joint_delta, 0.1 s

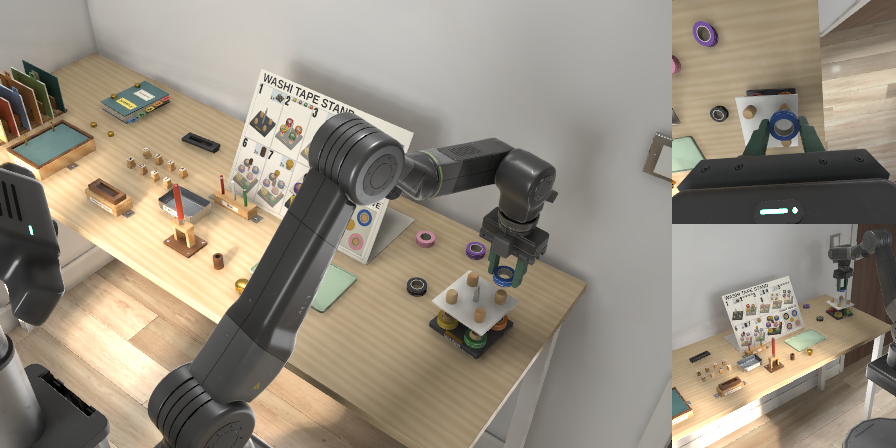R joints 12 48 59 0 72 -7, 652 -189 148, 0 0 -100, -9 -100 0, 41. Torso joints 426. Base. Camera -324 -536 1126, 60 46 -66, 61 -79 1

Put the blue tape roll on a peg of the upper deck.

R501512511497475499495 B500500500
